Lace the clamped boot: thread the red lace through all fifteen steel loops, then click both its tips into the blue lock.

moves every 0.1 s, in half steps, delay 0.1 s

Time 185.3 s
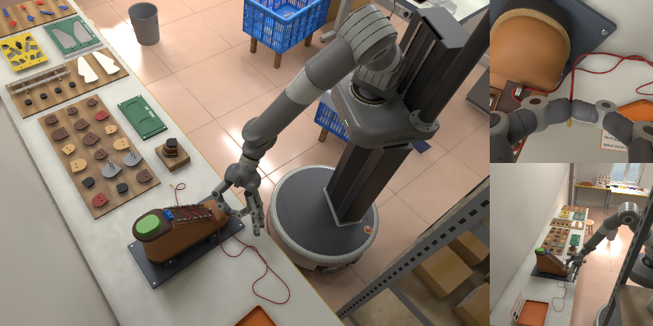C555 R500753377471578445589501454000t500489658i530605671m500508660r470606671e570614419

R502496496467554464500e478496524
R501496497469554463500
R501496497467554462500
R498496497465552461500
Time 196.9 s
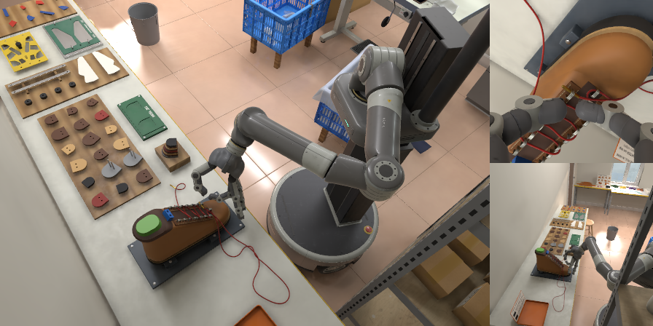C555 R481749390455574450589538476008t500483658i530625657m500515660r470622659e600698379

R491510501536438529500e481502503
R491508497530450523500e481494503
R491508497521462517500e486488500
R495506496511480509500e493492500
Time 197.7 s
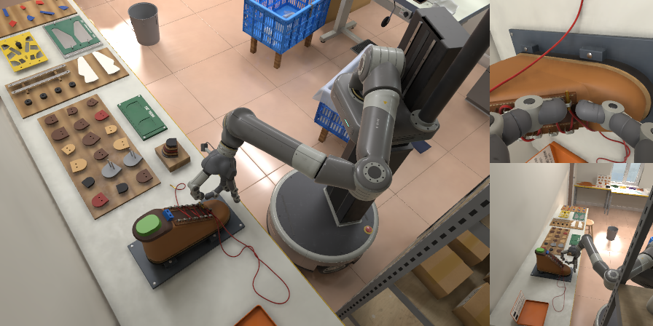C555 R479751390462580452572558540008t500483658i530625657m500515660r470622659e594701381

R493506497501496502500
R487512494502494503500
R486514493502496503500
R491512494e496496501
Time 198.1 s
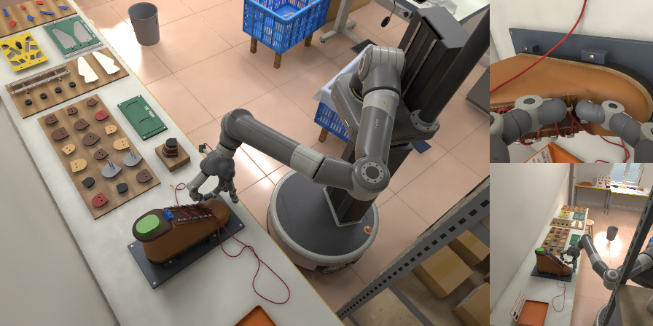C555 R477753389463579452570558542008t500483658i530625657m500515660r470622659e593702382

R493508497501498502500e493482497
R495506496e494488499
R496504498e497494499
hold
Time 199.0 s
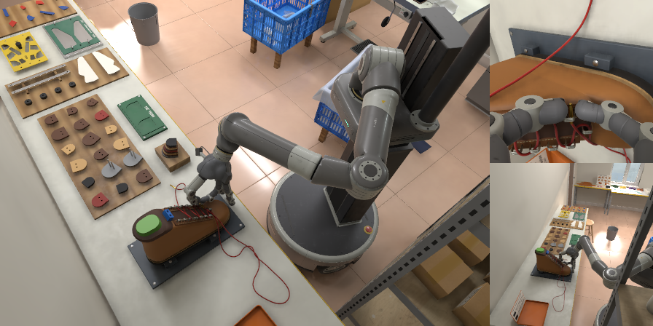C555 R475755388462579452569559543005t500485658i530625657m500513660r470622660e592700381

Rt500504500m500495500
Rt500504500
Rt500504500
Rt500500499i500499501m500497498
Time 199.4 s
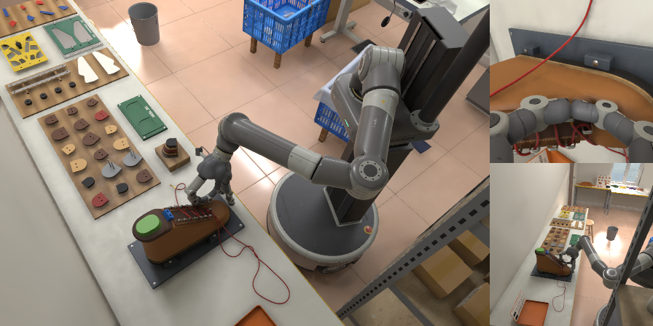C555 R475755388462579452569559543000t500488658i530625657m500509661r470621660e592700381

Rt500500499i500493506m500496497r500499501
Rr500496503
R496496505502500496500t500502499i500492506m500495498r500495504
R493494512506500494500i500492506r500496503
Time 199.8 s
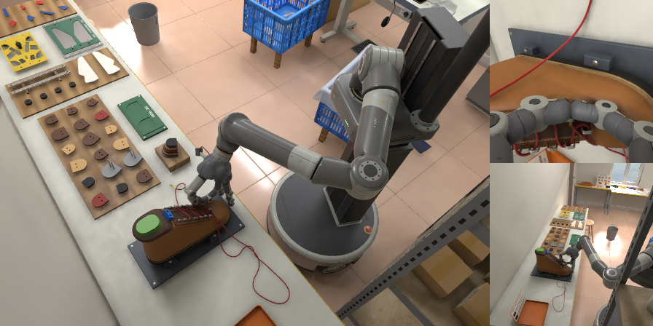C555 R476755388463580452569558543000t500488657i530619662m500508660r470618663e592700381

R488492518512500497500i500492506r500494504
R485494522518500502500i500492505
R484494523522502507500i500494504r500494504e507520503
R485496524521502510500i500495503r500494504e512510500
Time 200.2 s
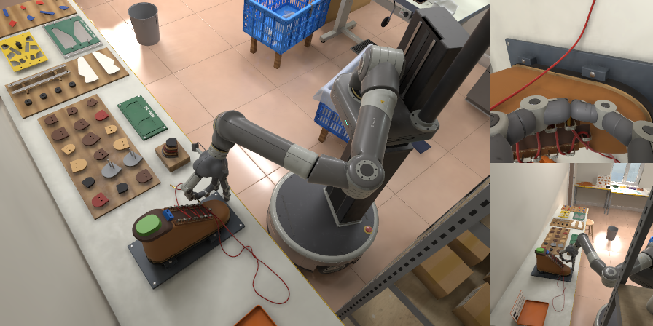C555 R473754391464584459569553548000t500488658i530611668m500507660r470613667e589700382

R490496514513502506500
hold
hold
hold
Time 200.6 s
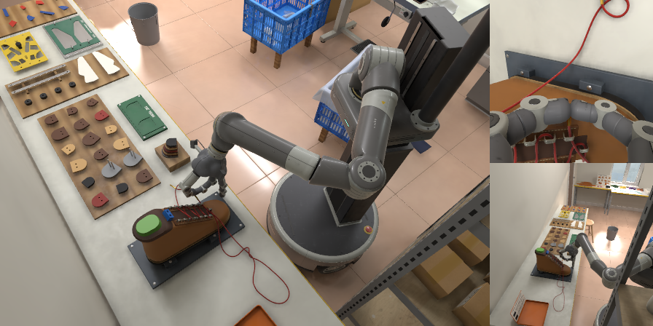C555 R471753395460586468568551553000t500488658i530606671m500507660r470607670e591701382

R504498514496514493500t500503498i500499501r500498501
R510496527490532485500i500497501r500497501
R520496534484546479500i500496502r500497502
R531500532482556476500i500496502r500496502e508456490
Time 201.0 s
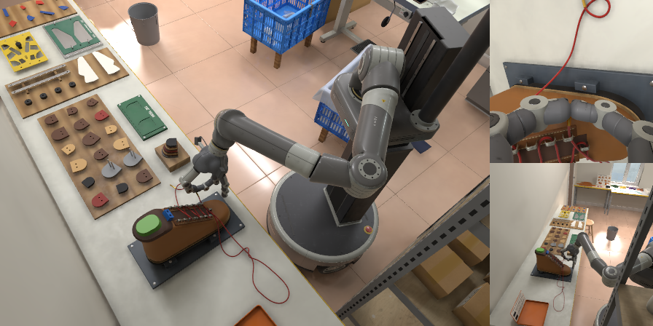C555 R472753399461587470579548538000t500488658i530604672m500507660r470604671e590698382

R543504522483562475500e526460488
R552508514485562474500i500498501e534460487
R555510511485562474500e531454489
R555510511485564474500e532456491
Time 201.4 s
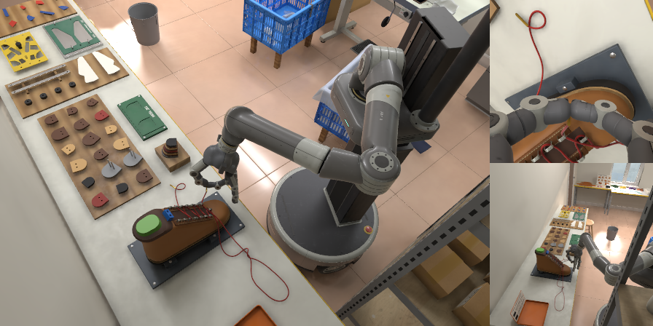C555 R481754403465590475593536497000t500488658i530601673m500507660r470601673e595688379

R553510508485564474500e524456493
R547510502485564474500e519452497
R529508483486566476500e512458500
R511504462489566476500e506460501
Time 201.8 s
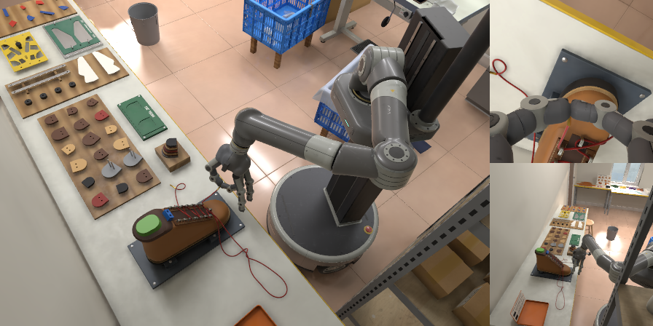C555 R493756405472594480581512443000t500488658i530600673m500507660r470601673e601678378

R499504448490566478500r500499501e499464503
R491502443491564479500e495468503
R494504451493556483500e491476504
R497508463494544487500e492486503
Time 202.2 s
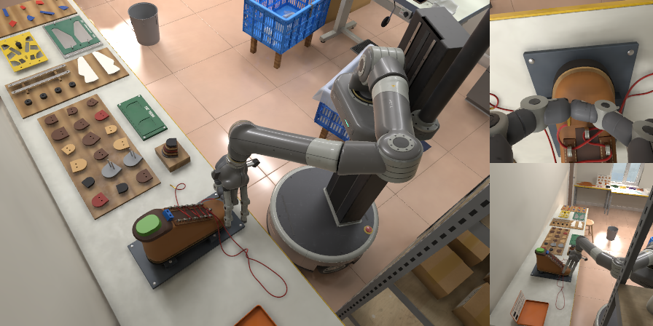C555 R493757393479597485545496411000t500488658i530600673m500507660r470600674e601670378

R505516478496524493500
R510522493498508497500
R511520502
R511514505
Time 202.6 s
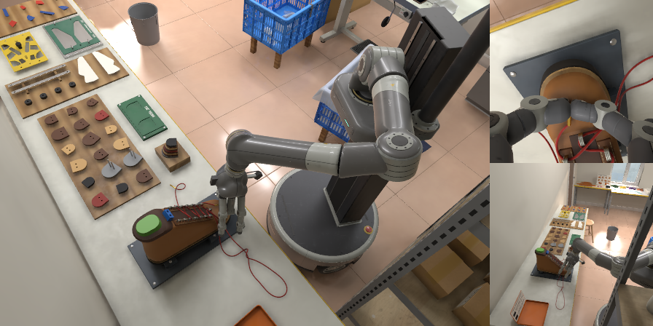C555 R495761389482597486530492405000t500488658i530600673m500507660r470600674e601669378

R508508502
hold
hold
R498498501
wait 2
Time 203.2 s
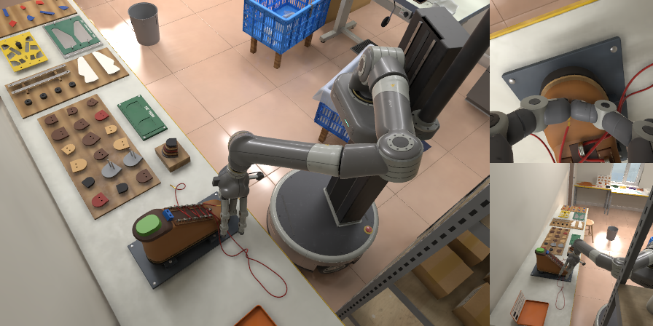C555 R496763390482597486530492405000t500488658i530600673m500507660r470600674e601670378

Rt500502499m500498499
Rt500501500m500499500
Rt500498500m500501500
Rt500497500m500503500
Rt500495500m500505500
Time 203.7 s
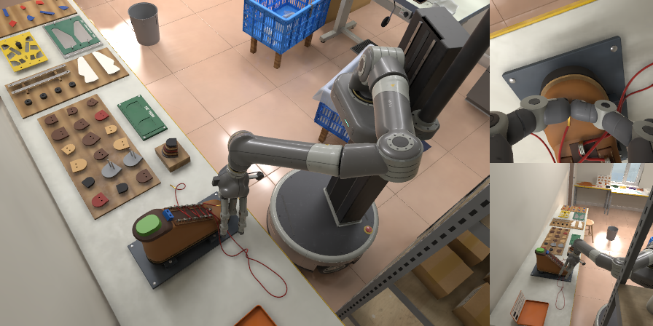C555 R496763390482597486530492405000t500487658i530600673m500508660r470600674e601670378

Rt500497500i500508496m500506500r500508495
Rt500499500i500515491m500504500r500516490
Ri500516490r500516490
Ri500515489r500515489
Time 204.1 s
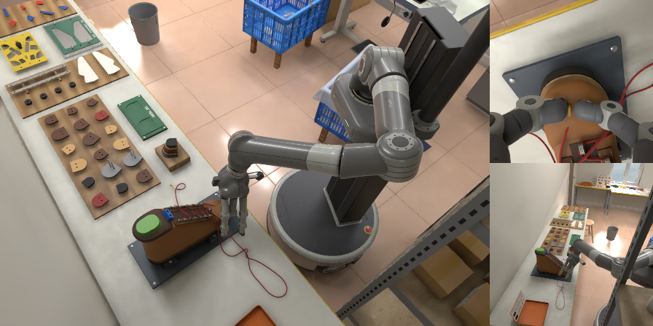C555 R496763390482597486530492405006t500484658i530610668m500513660r470611668e601670378

Ri500510492r500510492
R497500499i500507494r500507494
R488496496
R480494494r500502498
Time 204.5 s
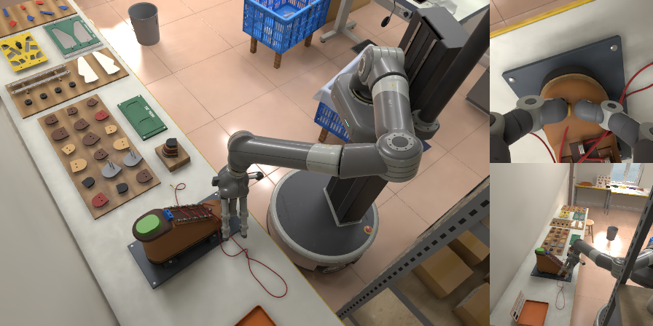C555 R495763390482597486530492405006t500484658i530623658m500514660r470623658e601670378

R478494495
R480496494i500501499
R480494494
R483496497
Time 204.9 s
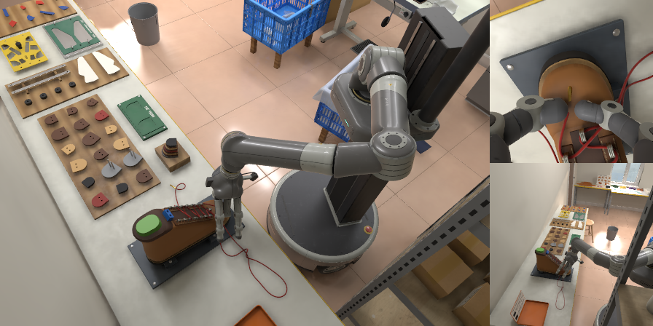C555 R491761388482597486530492405006t500484658i530624657m500514661r470624657e597669379

R491502497e497512499
Re497512499
R500502500
R500502500
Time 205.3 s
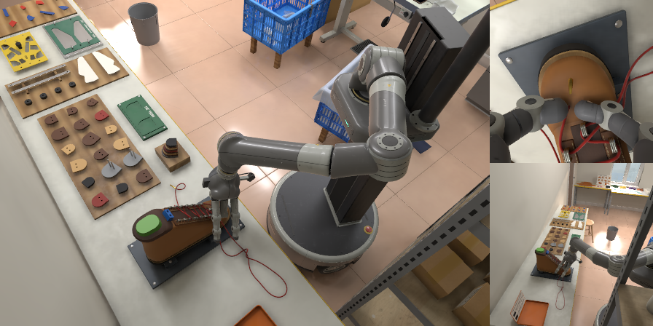C555 R489761388482597486530492405006t500484658i530625657m500513660r470625657e595670379

hold
hold
Rt500505500m500495500
hold
Rm500495500
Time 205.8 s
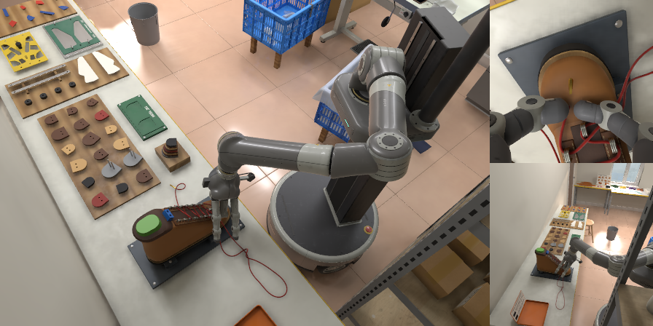C555 R489761388482597486530492405002t500486658i530625657m500511660r470625657e595670379

Rt500504500m500495500
Rt500504500m500495500
Rt500504500m500495500
Rt500501499i500499501m500496498r500499501
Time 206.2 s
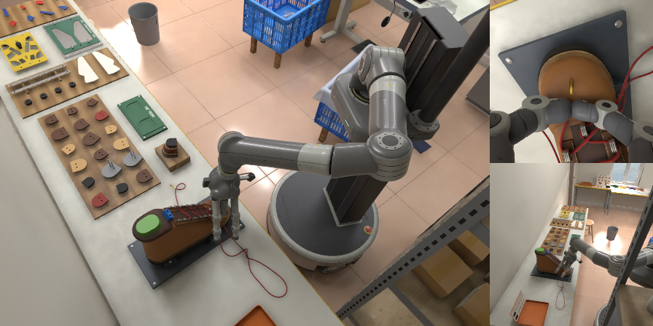C555 R489761388482597486530492405000t500489658i530625657m500508661r470625657e596670379

Rt500503498i500493506m500494497r500493506
hold
Ri500492506m500494497r500492506
Ri500492506r500492506
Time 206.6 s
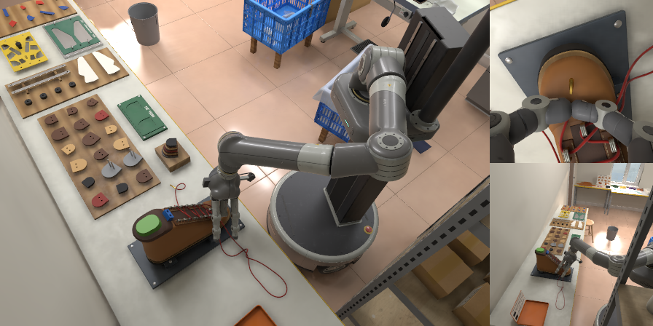C555 R489761388482597486530492405000t500489659i530619662m500508661r470619662e596670379

Ri500492506r500492506
R499494506500502500500i500492505r500492505
R498476516498504501500i500493504
R493458536495508503500
